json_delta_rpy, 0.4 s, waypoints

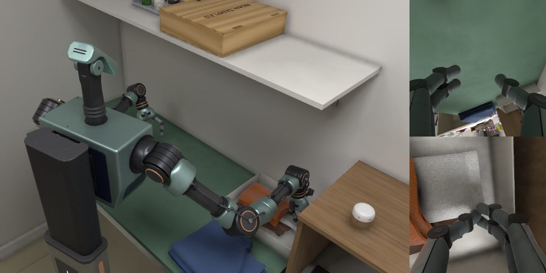R 480 -601 69, 3 -22 -98, -34 -92 20, 0, tips 0 -4 145, 12 6 146, -12 5 146. L 584 186 122, -11 -50 -86, 73 -62 27, 51, tips 0 34 145, 12 -33 147, -12 -34 147. Base. Camera -666 -780 1243, 71 39 -58, 51 -86 4

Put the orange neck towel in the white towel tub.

{"right": {"position": {"x": 10.8, "y": 6.8, "z": -6.9}, "rotation": {"roll": 14.7, "pitch": -3.9, "yaw": -0.5}, "thumb": {"thumb_x": 0.0, "thumb_y": 1.3, "thumb_z": -1.1}, "index": {"index_x": 0.0, "index_y": -0.1, "index_z": -0.7}, "middle": {"middle_x": 0.0, "middle_y": -3.0, "middle_z": -1.1}}, "left": {"position": {"x": -0.1, "y": -0.2, "z": 0.1}, "rotation": {"roll": -0.1, "pitch": 0.0, "yaw": 0.0}, "grip": 0.41, "thumb": {"thumb_x": 0.0, "thumb_y": 0.1, "thumb_z": 0.0}, "index": {"index_x": 0.0, "index_y": 0.1, "index_z": 0.0}, "middle": {"middle_x": 0.0, "middle_y": -0.1, "middle_z": -0.1}}, "base": {"forward": 0.0, "left": -0.1, "turn_left": 0.0}}
